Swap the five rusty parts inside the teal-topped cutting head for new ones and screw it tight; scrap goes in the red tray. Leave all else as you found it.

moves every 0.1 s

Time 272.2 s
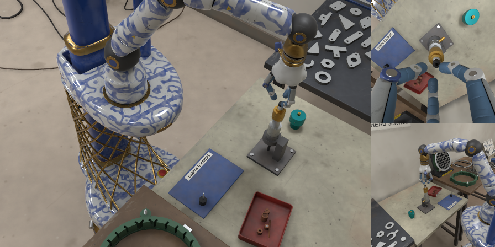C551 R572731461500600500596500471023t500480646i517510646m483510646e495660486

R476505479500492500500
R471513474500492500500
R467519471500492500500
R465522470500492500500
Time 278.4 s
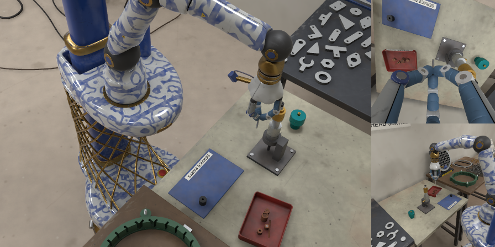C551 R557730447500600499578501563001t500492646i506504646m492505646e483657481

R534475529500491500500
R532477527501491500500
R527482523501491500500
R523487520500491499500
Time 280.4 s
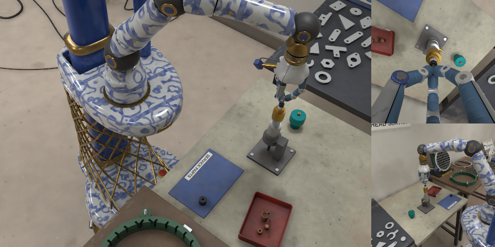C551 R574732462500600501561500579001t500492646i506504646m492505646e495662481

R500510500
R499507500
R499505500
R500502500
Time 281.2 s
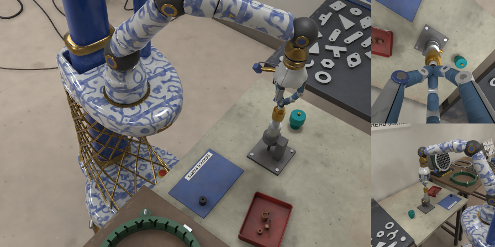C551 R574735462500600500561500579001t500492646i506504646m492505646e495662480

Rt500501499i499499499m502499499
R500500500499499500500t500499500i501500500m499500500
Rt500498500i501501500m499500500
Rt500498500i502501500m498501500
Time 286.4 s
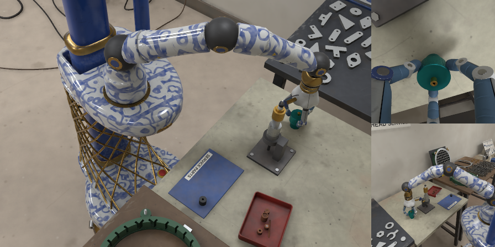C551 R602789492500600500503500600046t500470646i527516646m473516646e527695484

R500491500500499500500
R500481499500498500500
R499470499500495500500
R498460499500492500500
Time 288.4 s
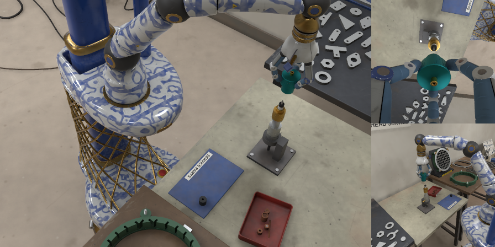C551 R576714464500600500447500585046t500470646i527516646m473516646e496664477

R496500495
hold
hold
hold
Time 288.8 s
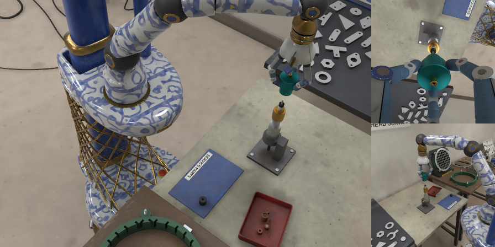C551 R575714463500600500444500583046t500470646i527516646m473516646e495664476

R499507498m519487491
R499516496
R499522497
R499524499500499500500
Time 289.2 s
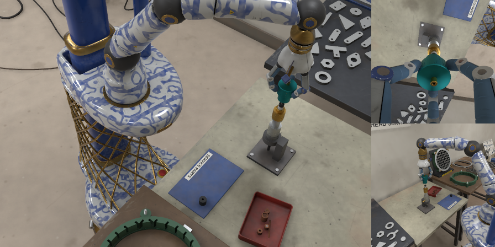C551 R575722462500600500444500583045t500470646i527516646m473516646e494664475

R499522500
R499519500
R500515500
R500511501
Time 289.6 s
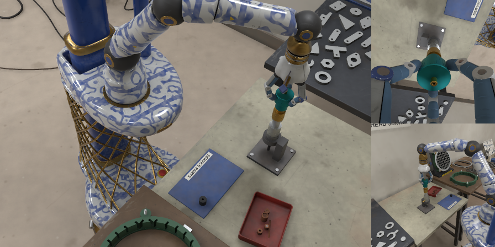C551 R575730462500600500443500582046t500470646i527516646m473516646e494664474

R500507501
R499505500
hold
hold
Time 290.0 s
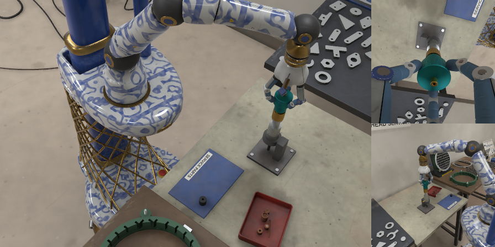C551 R575732462500600500443500582045t500471646i527516646m473516646e494664474

hold
R500499499500524500500t500518492i478485489m522485489
R500499499500547501500t500519492i477485489
R500499499499555501500
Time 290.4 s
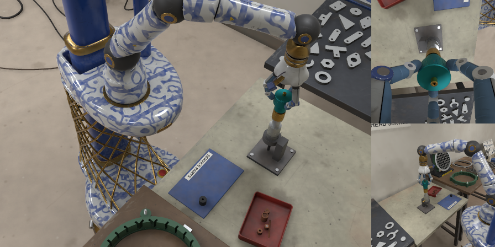C551 R574732462500600500485500599045t500471646i527516646m473516646e495664476

R500499499499556500500
R500499499500556500500
R501500499500555501500
R501500499500555501500
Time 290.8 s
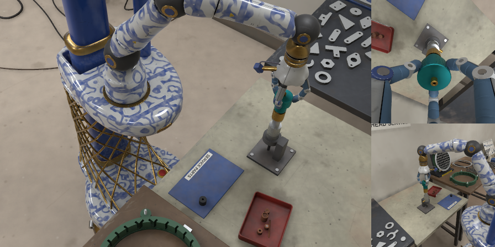C551 R574732462500600500563500578045t500470646i528515646m474516645e496663480

R501499499499556500500
R501499499499556500500
R501500499500556501500
R501500499500556501500i475488489m519485490
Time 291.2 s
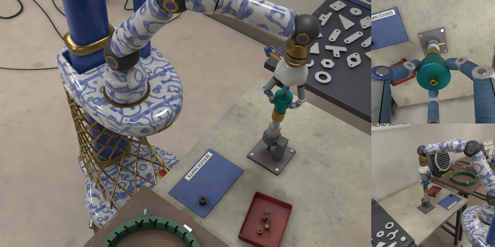C551 R574733462500600500600500505045t500470646i528514646m475515645e497662484

R501500499500555500500
R501500499499555500500
R501500498499556501500
R501500498500556501500
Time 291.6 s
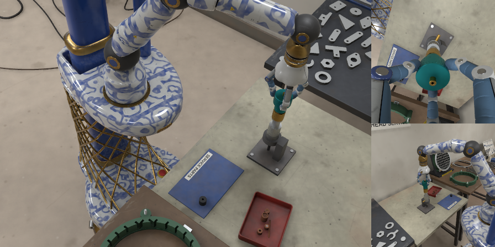C551 R574733462500600500570500429045t500469646i527514646m474514645e498662487

R501500498500556500500
R501500498499555500500
R500500499499555500500i477489490
R500500498500556500500
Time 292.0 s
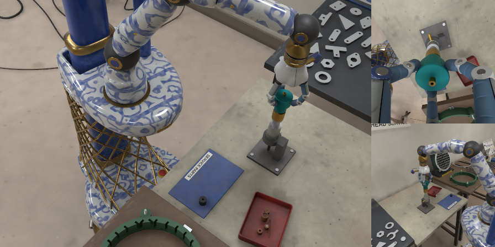C551 R574733462500600500495500400045t500468646i526515646m473513645e499662490

R500500498500556501500
R501500498500556501500
R501500498499556501500i479488490m522488490
R500500498499555501500
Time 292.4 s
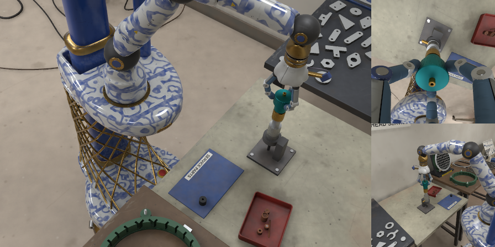C551 R574732462500600500422500437045t500469646i525515646m471513646e500662493

R500500498499552500500t500522492i481486491m524489490
R501500498500533500500
hold
hold
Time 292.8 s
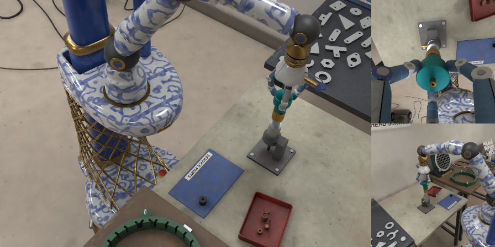C551 R575732462500600501404500472045t500470646i525516646m472514646e501662495

R500500498499500500500
Rt500520492i481484490
hold
R500501498t500515495i485488493m518490493
Rt500505498i495496498m507497498
R500501499t500499500i500501500m499500500
R500501500500499500500t500499500i501501500m499501500
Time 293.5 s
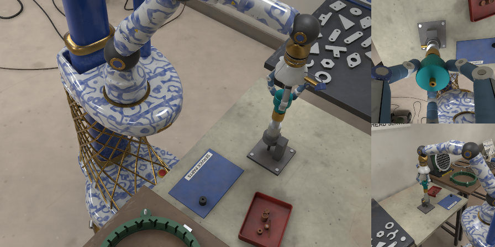C551 R574732462500600500404500472048t500468646i526517646m470515646e501662495

Rt500499500i501501500m499501500
R500501500500498500500t500498500i502501500m499501500
R500500500500492500500t500494500i506503500m496503500
R500500500500474500500t500494500i506502500m495505500
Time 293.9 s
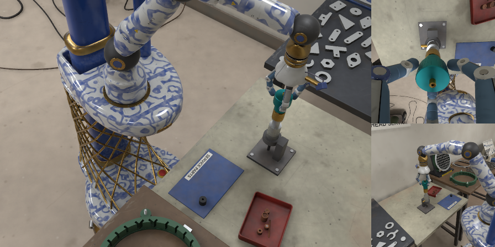C551 R575733462500600500408500462056t500464647i530519646m468516646e501662495

R500499500501456499500m497504500
R500499500501447499500m499502500
R499500500500445499500m501500500
R500500500500445500500
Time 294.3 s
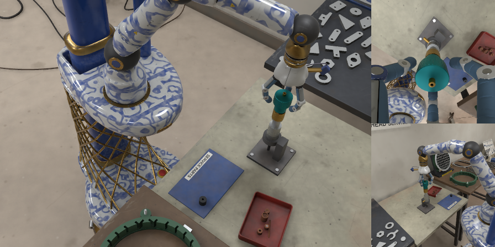C551 R574733463500600500463500407062t500461647i533519646m466519646e499662492

R500499501500445500500
R500499500500446499500
R499499500501446499500
R500500500501445500500
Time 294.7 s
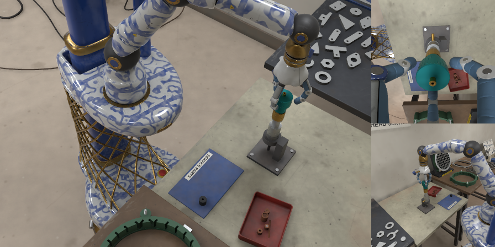C551 R574733463500600500543500410062t500461647i533519646m466519646e498661489

R500500500500445500500
R500500500500446499500
R500499500500446499500
R500500500500445500500
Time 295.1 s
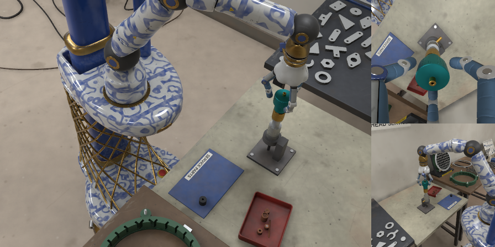C551 R575733462500600500596500471062t500461647i533519646m466519646e497662486

R500500500500445500500
R500500500501445500500
R500500500501446500500
R500500500500446499500
